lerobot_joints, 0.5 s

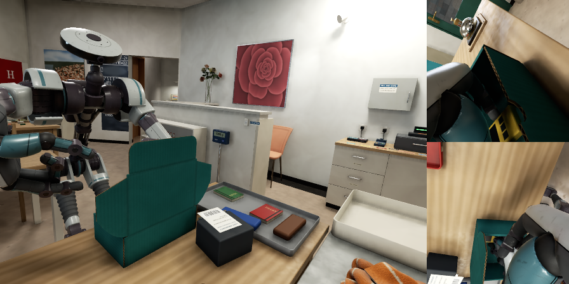R joints 109 55 -61 79 118 -93 145, 813 -294 1084, 24 93 -28, -42 -16 -89, 37, tips 22 18 153, 21 98 154, 8 54 93. L joints 77 15 -49 100 47 -72 -40, 747 -140 845, 45 0 -89, -1 100 0, 27, tips 22 -25 153, 22 -88 155, 9 -56 78. Torso joints 385. Camera 1272 -435 1238, -64 74 -20, 74 67 7
{"right_j1.pos": 108.6, "right_j2.pos": 55.3, "right_j3.pos": -61.4, "right_j4.pos": 78.7, "right_j5.pos": 117.9, "right_j6.pos": -93.1, "right_j7.pos": 144.7, "right_grip.pos": 31, "right_thumb_x.pos": 21.8, "right_thumb_y.pos": 18.4, "right_thumb_z.pos": 153.1, "right_index_x.pos": 21.5, "right_index_y.pos": 97.9, "right_index_z.pos": 154.5, "right_middle_x.pos": 8.4, "right_middle_y.pos": 54.0, "right_middle_z.pos": 93.3, "left_j1.pos": 76.6, "left_j2.pos": 14.9, "left_j3.pos": -48.9, "left_j4.pos": 100.5, "left_j5.pos": 47.4, "left_j6.pos": -72.5, "left_j7.pos": -39.6, "left_grip.pos": 23, "left_thumb_x.pos": 21.8, "left_thumb_y.pos": -25.0, "left_thumb_z.pos": 153.4, "left_index_x.pos": 22.1, "left_index_y.pos": -88.4, "left_index_z.pos": 155.0, "left_middle_x.pos": 8.8, "left_middle_y.pos": -55.9, "left_middle_z.pos": 78.3, "t1.pos": 385.1}

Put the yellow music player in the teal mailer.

{"right_j1.pos": 108.5, "right_j2.pos": 55.3, "right_j3.pos": -61.4, "right_j4.pos": 78.8, "right_j5.pos": 117.9, "right_j6.pos": -93.1, "right_j7.pos": 144.7, "right_grip.pos": 32, "right_thumb_x.pos": 21.8, "right_thumb_y.pos": 18.3, "right_thumb_z.pos": 153.1, "right_index_x.pos": 21.5, "right_index_y.pos": 98.1, "right_index_z.pos": 154.5, "right_middle_x.pos": 8.4, "right_middle_y.pos": 54.1, "right_middle_z.pos": 93.4, "left_j1.pos": 76.6, "left_j2.pos": 14.9, "left_j3.pos": -48.9, "left_j4.pos": 100.5, "left_j5.pos": 47.4, "left_j6.pos": -72.5, "left_j7.pos": -39.6, "left_grip.pos": 30, "left_thumb_x.pos": 21.7, "left_thumb_y.pos": -19.1, "left_thumb_z.pos": 153.5, "left_index_x.pos": 21.1, "left_index_y.pos": -96.1, "left_index_z.pos": 155.0, "left_middle_x.pos": 8.8, "left_middle_y.pos": -53.9, "left_middle_z.pos": 86.3, "t1.pos": 385.1}
